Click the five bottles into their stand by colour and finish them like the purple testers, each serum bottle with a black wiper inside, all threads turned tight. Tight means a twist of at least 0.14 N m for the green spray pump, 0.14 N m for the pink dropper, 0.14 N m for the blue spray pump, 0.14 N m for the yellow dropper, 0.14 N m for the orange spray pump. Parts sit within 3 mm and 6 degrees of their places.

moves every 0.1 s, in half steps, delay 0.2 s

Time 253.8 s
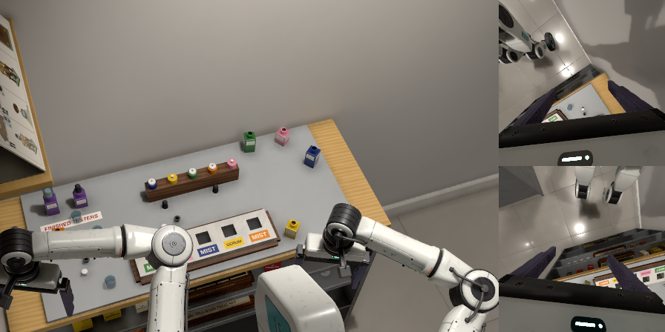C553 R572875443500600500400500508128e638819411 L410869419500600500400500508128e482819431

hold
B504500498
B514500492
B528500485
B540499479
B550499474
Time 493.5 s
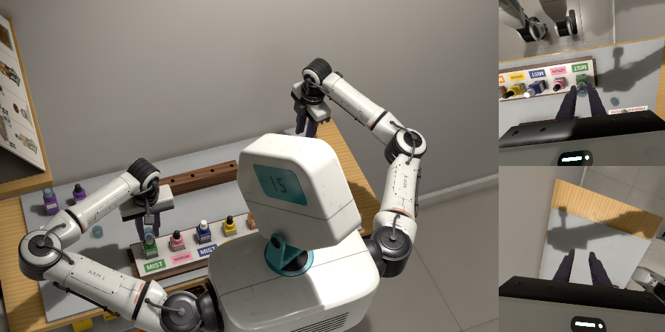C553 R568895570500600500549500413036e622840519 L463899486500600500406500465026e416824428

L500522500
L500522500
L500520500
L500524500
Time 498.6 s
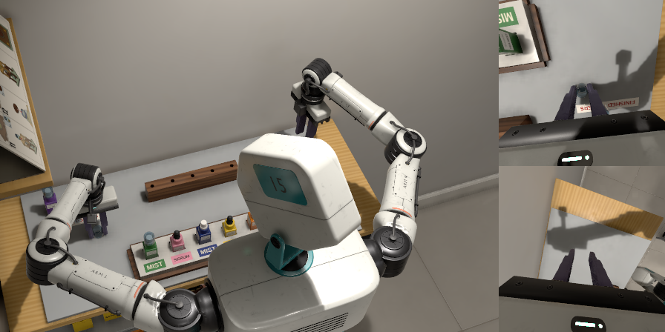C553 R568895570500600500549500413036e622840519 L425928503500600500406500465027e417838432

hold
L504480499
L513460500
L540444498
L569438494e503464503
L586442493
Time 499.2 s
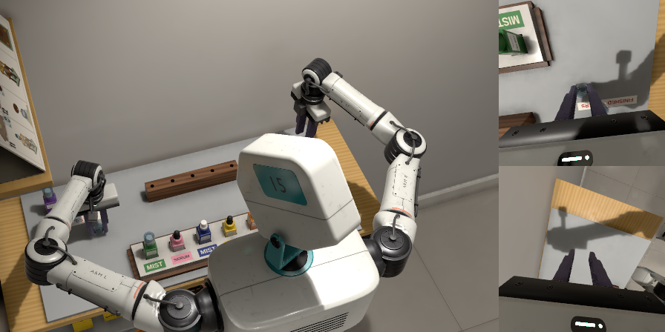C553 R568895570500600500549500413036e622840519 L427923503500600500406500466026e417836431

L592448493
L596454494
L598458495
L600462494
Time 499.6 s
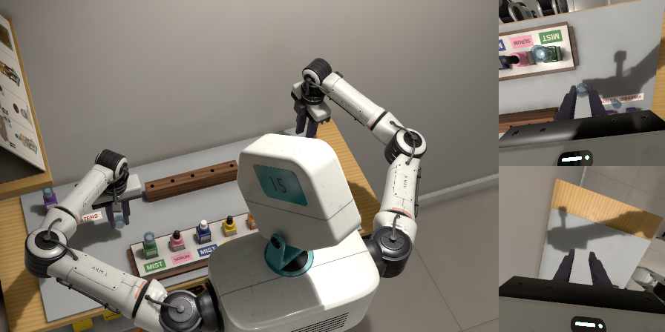C553 R568895570500600500549500413036e622840519 L444910502499600500406500465026e418829433

L600464494
L602466494e531474543
L604470495e538472547
L604474495e543478551
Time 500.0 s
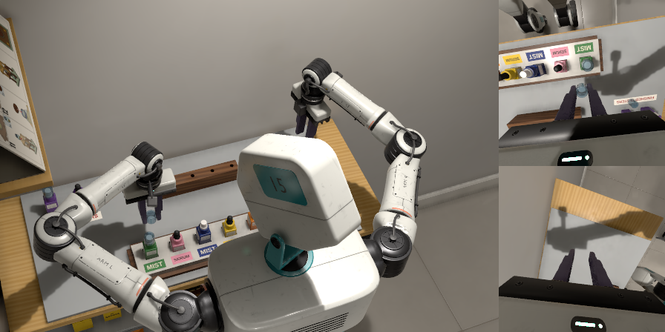C553 R568895570500600500549500413036e622840519 L466902501499600500406500465026e422825441

L600482494e545482550
L583492495
L562502496
L537508497
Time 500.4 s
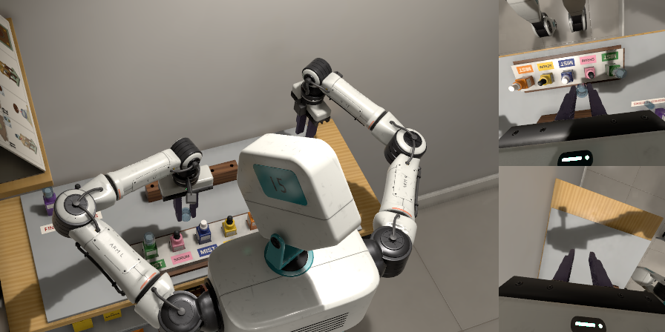C553 R568895570500600500549500413036e622840519 L489896500499600500406499465026e432819452

L517510499
L504508499
L500504500
hold
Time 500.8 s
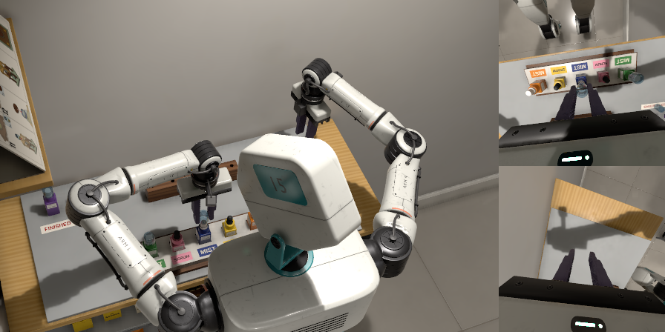C553 R568895570500600500549500413036e622840519 L498897499500600500406500465026e437819457

hold
L499510502
L500520500
L500524500
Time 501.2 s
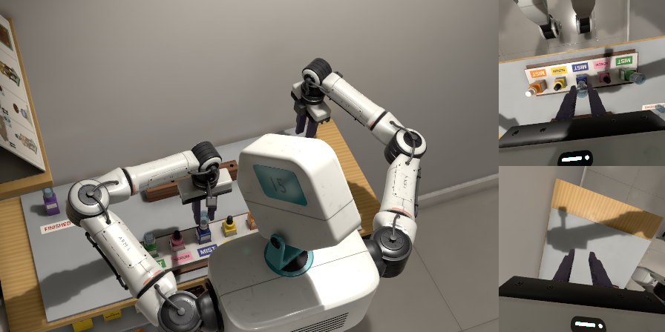C553 R568895570500600500549500413036e622840519 L499898499500600500406500465026e437819457

L500524500
L500522500
L500522500
L500522500
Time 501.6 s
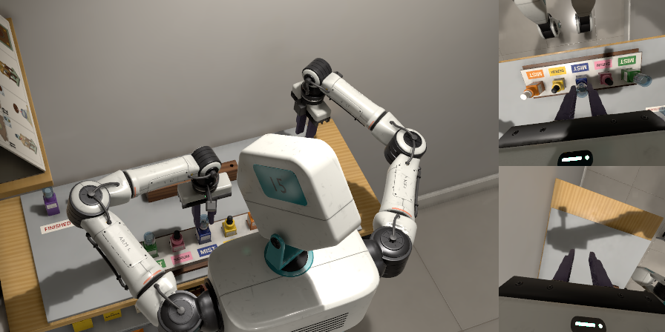C553 R568895570500600500549500413036e622840519 L498903499500600500406500465026e437822458

L500522500
L500526500
L500532500
hold
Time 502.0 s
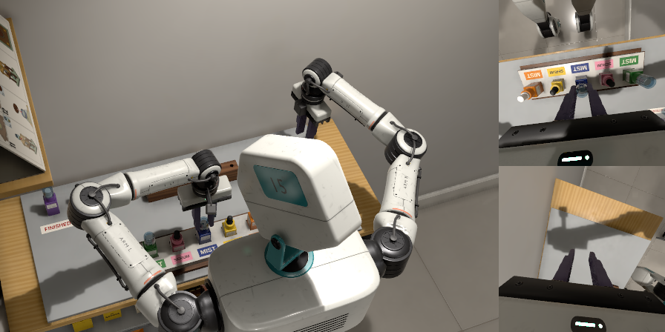C553 R568895569500600500549500413036e622840519 L499905499500600501406500465026e437824458

hold
L500518500
L500508500
L500502500
L500498500
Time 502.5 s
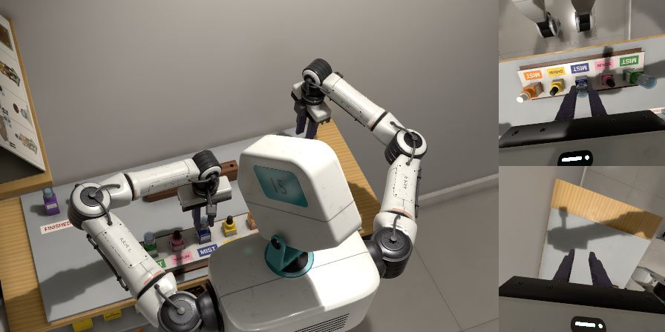C553 R568895569500600500549500413036e622840519 L498906499500600501406500466026e437824458

hold
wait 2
L500498500500500500511
L500500500
hold
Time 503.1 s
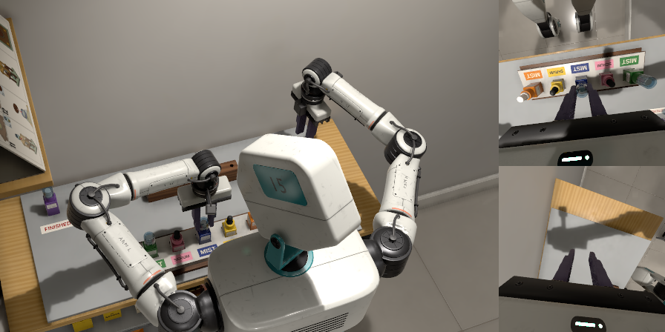C553 R568895570500600500549500413036e622840519 L498906499500600500406500466026e437824458

hold
hold
hold
hold
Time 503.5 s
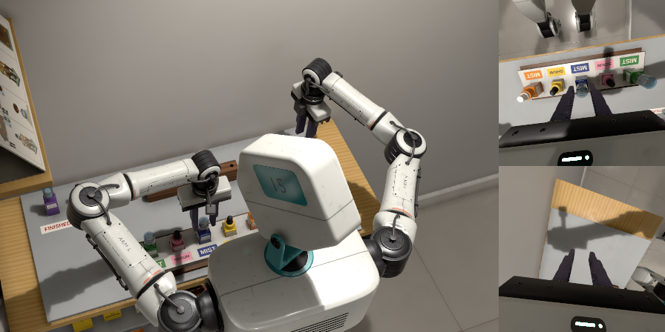C553 R568895570500600500549500413036e622840519 L498906499500600500406500466037e437824458

L500482500
L500462500e500476494
L493454502e500472492
L480460502498498499504
L453474508498496499500
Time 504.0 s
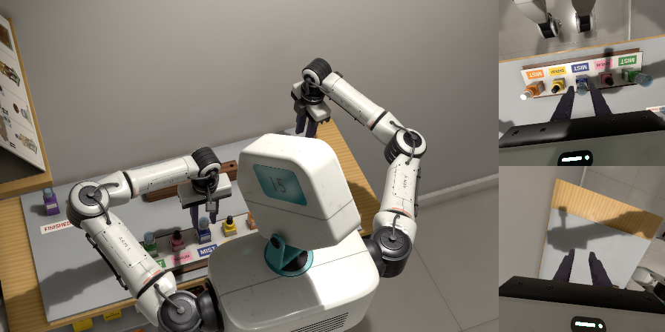C553 R568895570500600500549500413036e622840519 L499901499500600501406500466037e437821458

L426490515500496500500
L411504516500496500500
L403512516499494502500
L402516518499494502500
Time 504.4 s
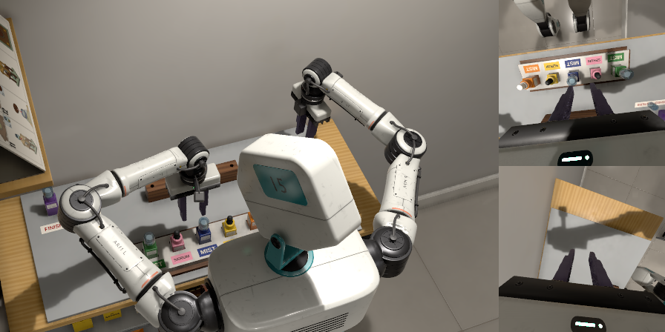C553 R568895570500600500549500413036e622840519 L489895501500600500407501464041e432820452

L402520518500494500500e472514464
L403522516500494500500e477512468
L404522518502494501500e481512473
L404524518501496503500
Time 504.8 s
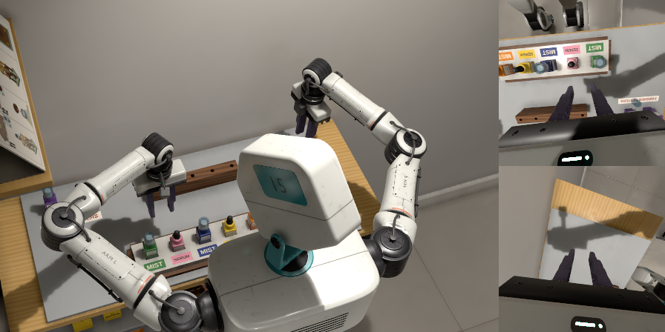C553 R568895570500600500549500413036e622840519 L467899505501600500409500460041e424823443

L402524518501496503500
L405526516500494500500
L405528516500494500500
L407530517499494502500
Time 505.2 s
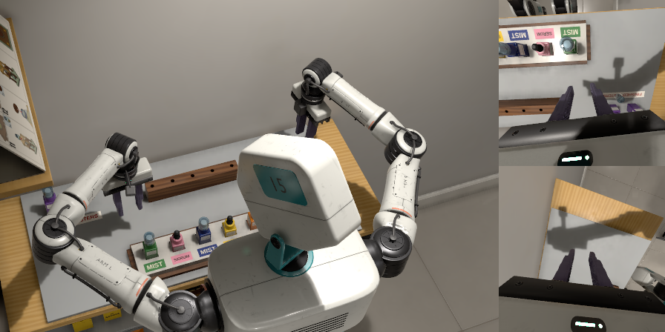C553 R568895570500600500549500413036e622840519 L446904508500600500410500456041e421827438

L407530517501494503500
L411534516501496503500
L417534516501496503500
L437530514501496503500
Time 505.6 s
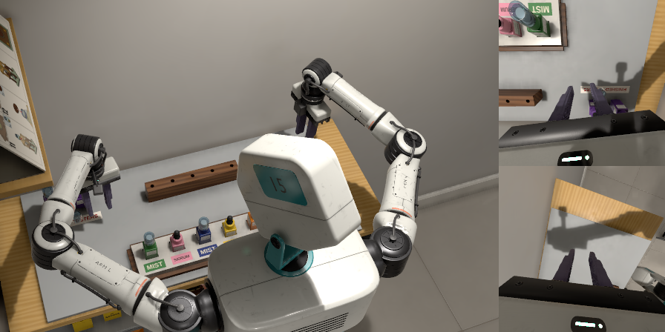C553 R568895570500600500549500413036e622840519 L425910512501600500412500452041e420832438

L460524508
L480516504
L491510503
L497506501500498500500
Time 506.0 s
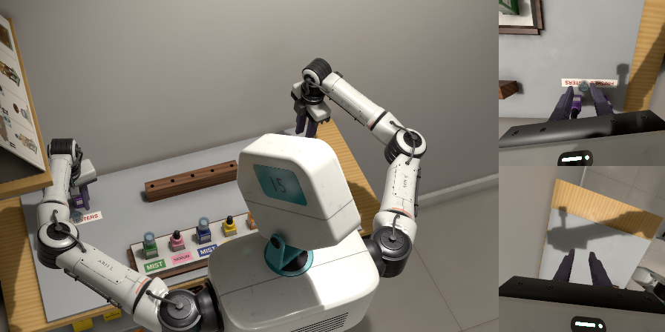C553 R568895570500600500549500413036e622840519 L410917514500600500413500450041e422836441

L500504500
hold
hold
hold
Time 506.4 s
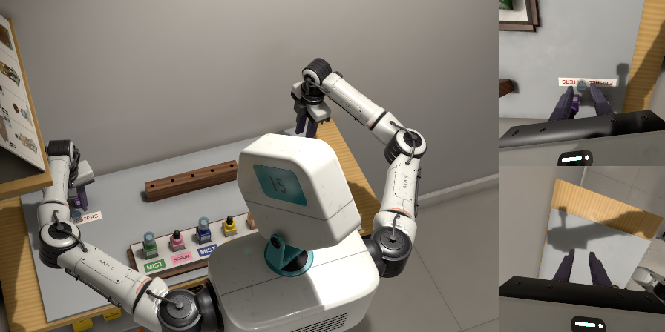C553 R568895570500600500549500413036e622840519 L409919515500600500414500449041e422837442

L499516502
L499532502
L499538502
L500532500500500500475
L502522501
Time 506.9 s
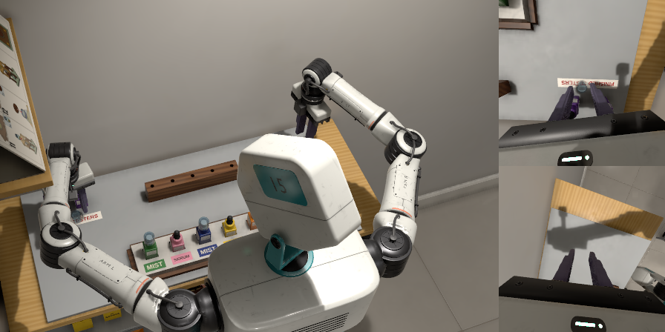C553 R568895570500600500549500413036e622840519 L409922515500600500414500449041e422839443

L500512500
L500504500
hold
L500500500
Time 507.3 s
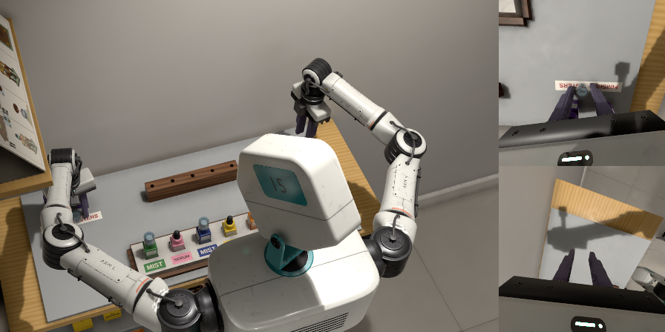C553 R568895570500600500549500413036e622840519 L409927515500600500414500449033e423841443

hold
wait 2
L504486499
L513470500
L538460499e492470491
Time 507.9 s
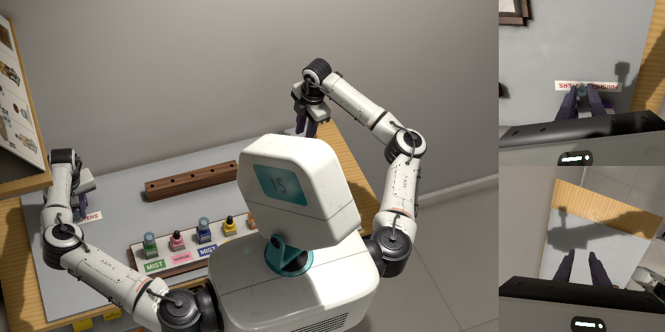C553 R568895570500600500549500413036e622840519 L409927515500600500414500449026e423841443

L566460498e495466490
L585464497
L593468498
L597468499
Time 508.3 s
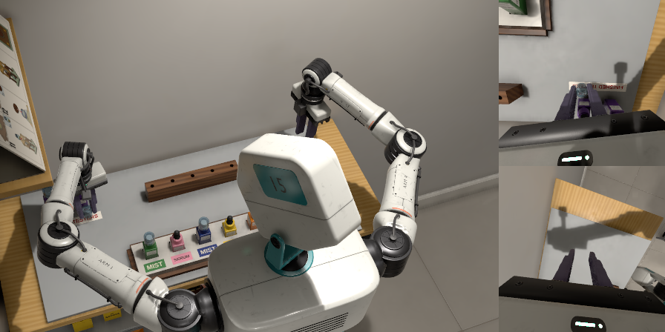C553 R568895570500600500549500413036e622840519 L420919515499600500414500449026e422836441

L597470497
L599474498
L599476498
L599476498
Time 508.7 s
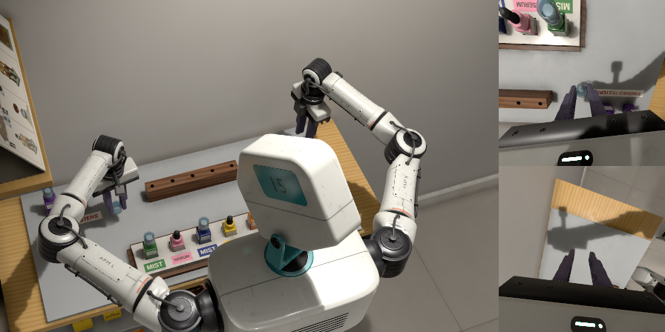C553 R568895570500600500549500413036e622840519 L441912514499600500414500449026e422831442

L597476497e524480531
L597478497e529478534
L599478498
L599480498
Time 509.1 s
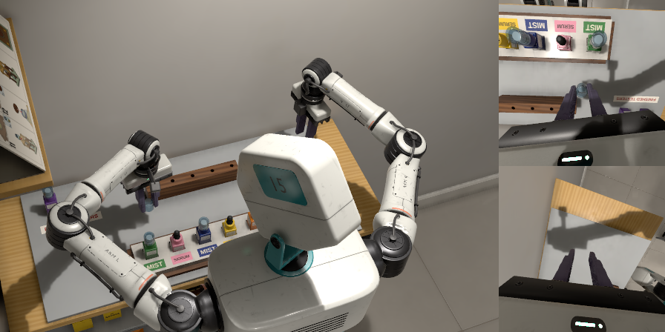C553 R568895570500600500549500413036e622840519 L463907514500600500414500449026e427828448

L599480498
L599480498
L599482498
L599482498e556482541
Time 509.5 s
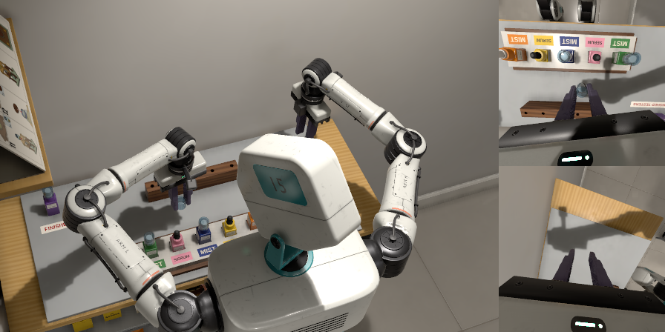C553 R568895570500600500549500413036e622840519 L485902513500600500414500449026e435824456

L599484498
L601486498
L601486498
L597488497
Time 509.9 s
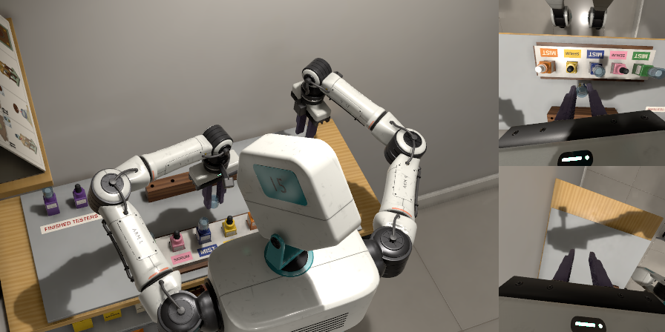C553 R568895570500600500549500413036e622840519 L507899513500600500414499449026e447821466

L590494499
L571498499
L549502498
L528506498
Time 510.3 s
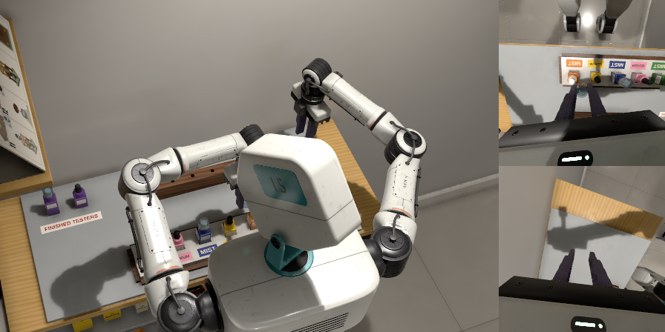C553 R568895570500600500549500413036e622840519 L528896512500600500414499449026e463820473

L513506500
L504504501
L502504501
hold
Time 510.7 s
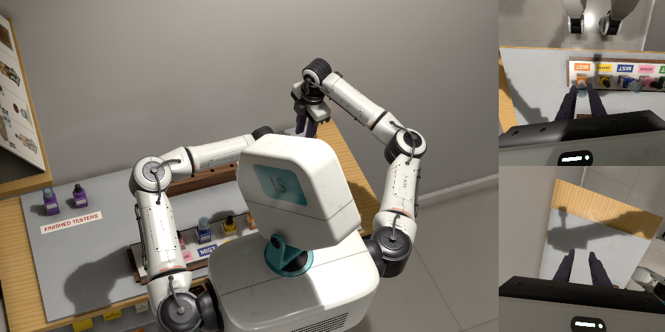C553 R568895570500600500549500413036e622840519 L534897512500600500414500449026e469821475

hold
hold
L498510499
L498520499
L500524500
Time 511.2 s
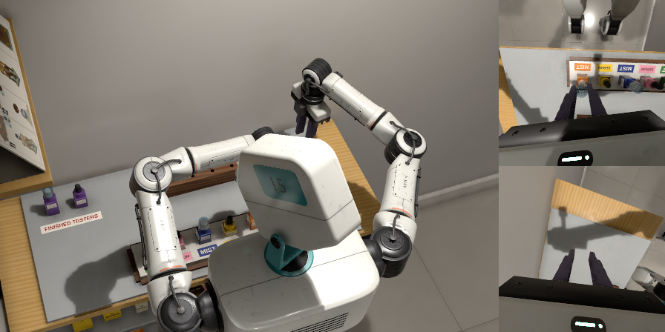C553 R568895570500600500549500413036e622840519 L534898512500600500414500449026e469821475

L500522500
L500522500
L500522500
L500522500
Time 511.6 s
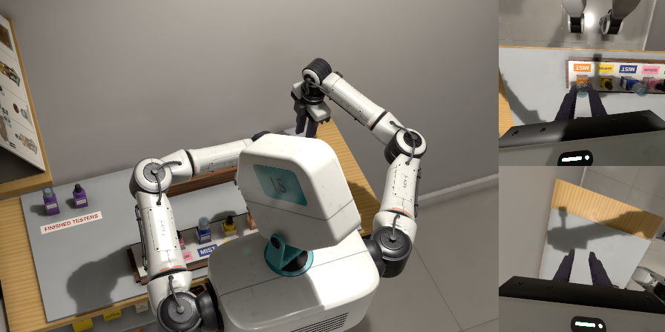C553 R568895570500600500549500413036e622840519 L534902512500600500414500449026e469823476

L500520500
L500526500
L500530500
L500530500
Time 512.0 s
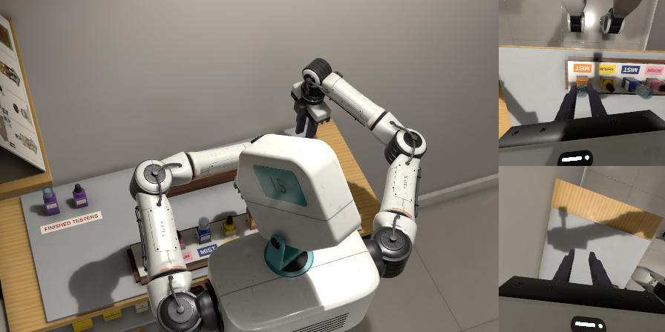C553 R568895569500600500549500413036e622840519 L534905512500600500414500449026e469825476

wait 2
L500518500
L500508500
L500500500e499490497
L500496500
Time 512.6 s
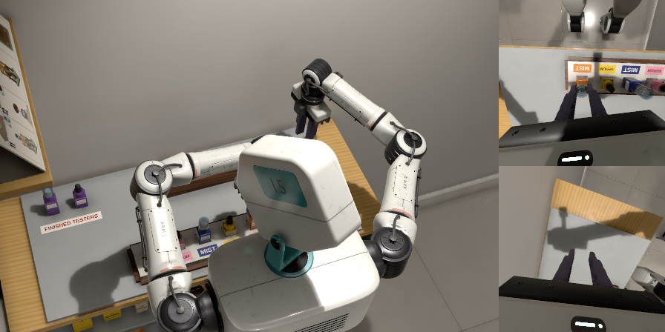C553 R568895569500600500549500413036e622840519 L534906512500600500414500449026e469825476

hold
hold
hold
L500498500500502500511
L500500500
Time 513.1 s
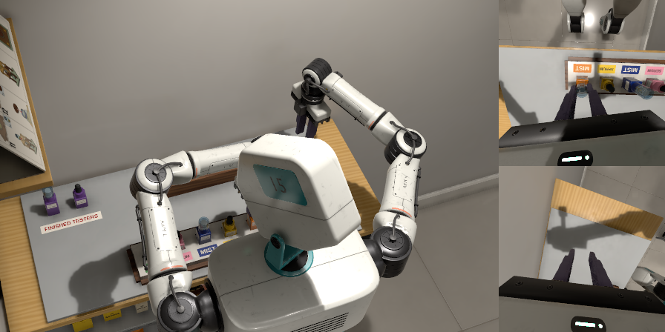C553 R568895570500600500549500413036e622840519 L534905512500600500414500449026e469824476

L500500500500500500500
hold
hold
hold
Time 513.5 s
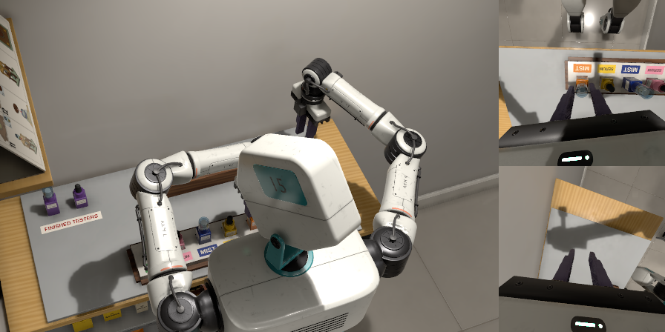C553 R568895570500600500549500413036e622840519 L534905512500600500414500450037e469824476

hold
R500500500500500500540 L500482500
R500500500500500500540 L498462499500500500540
R500500500500500500540 L493452496500500500540
R500500500500500500540 L483452493500500500540
R500500500500500500540 L457456484500500500540
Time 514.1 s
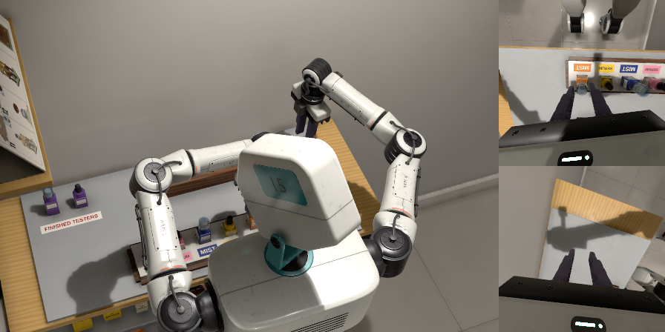C553 R568895570500600500549500413036e622840519 L534901512500600500414500450037e469822476

R500500500500500500540 L431462472500500500540
R498500499500500500540 L416466467500500500540
R498500499500500500540 L410470466497500501540
R500500500500500500540 L409474463497500501535
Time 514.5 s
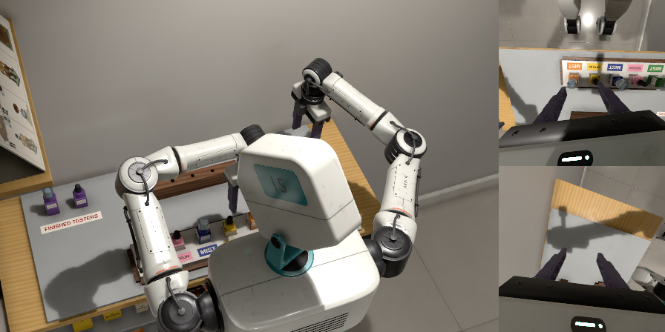C553 R568895570500600500549500413076e622840519 L525892508500600501414501450077e459817471

R502500501500500500529 L407476462e424488441
L407478462e428490436
L409480463e434498435
L407482462e436502430
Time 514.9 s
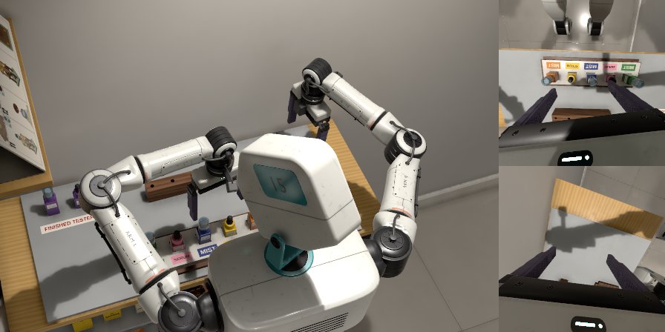C553 R568895570500600500549500413128e622840519 L504885500500600501414501450127e441814459

L407482462e440506425
L407482462e447508423
L408484465e453512422
L406484464e459514422
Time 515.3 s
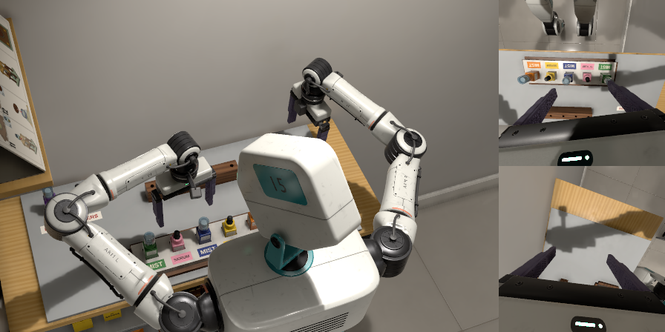C553 R568895570500600500549500413128e622840519 L484881492500600501414501450127e426814443

L407484462e464514420
L407486462
L407490462
L406490464
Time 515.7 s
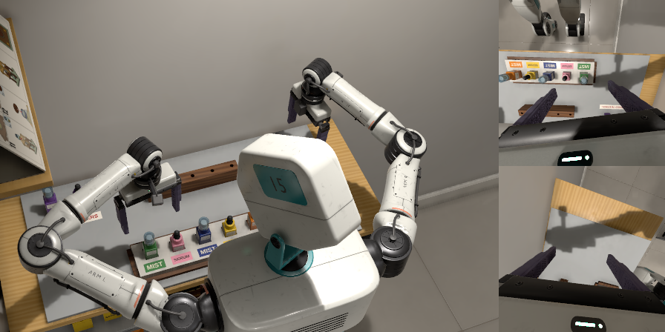C553 R568895570500600500549500413128e622840519 L463877484501600500414501450127e417817424

L406492464
L412496466
L424500470
L446504479
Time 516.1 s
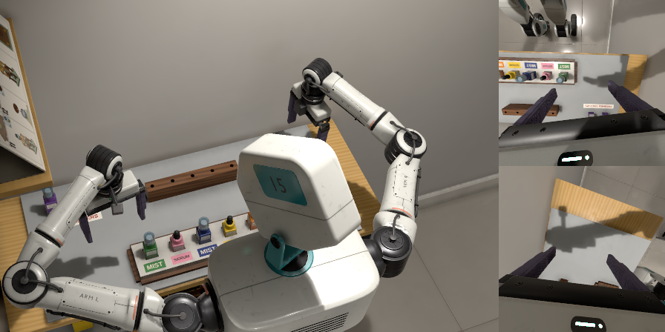C553 R568895570500600500549500413128e622840519 L442875476501600500414501450127e412823408

L469506486
L485506495
L494506498
hold
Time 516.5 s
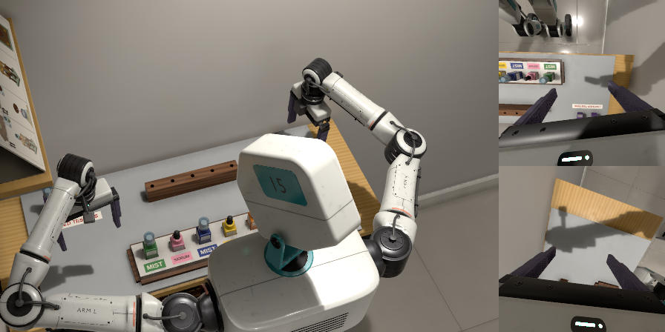C553 R568895570500600500549500413128e622840519 L430876470500600500414500450127e412827400

hold
hold
hold
hold
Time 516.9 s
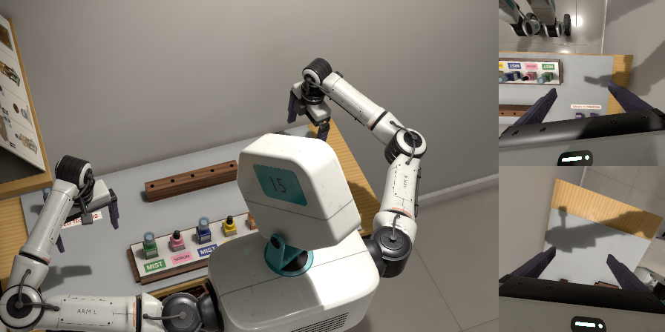C553 R568895570500600500549500413128e622840519 L429876470500600500414500450127e412827399

hold
hold
hold
hold
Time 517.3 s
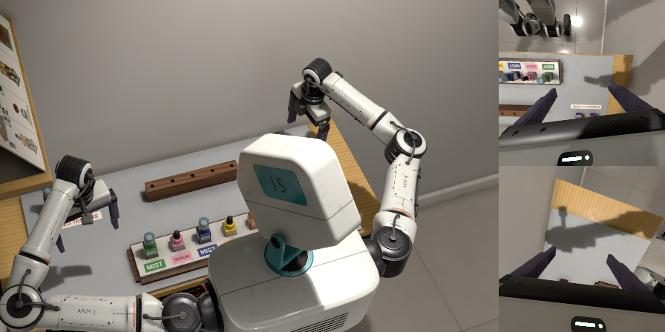C553 R568895570500600500549500413128e622840519 L429876470500600500414500450127e412827399

hold
hold
hold
hold
